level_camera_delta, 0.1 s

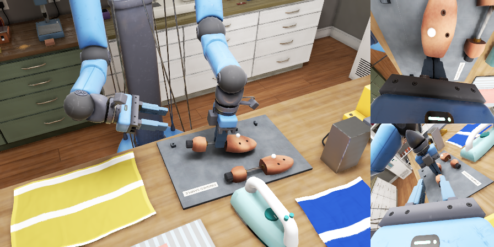R -79 552 678, 93 34 14, 2 33 -94, 39. L 86 669 702, -11 99 -3, 15 -2 -99, 7. Base. Camera 733, -2 64 77, 100 3 0

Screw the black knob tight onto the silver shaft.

R500500500500500500500 L500519500493499490493 B500500500
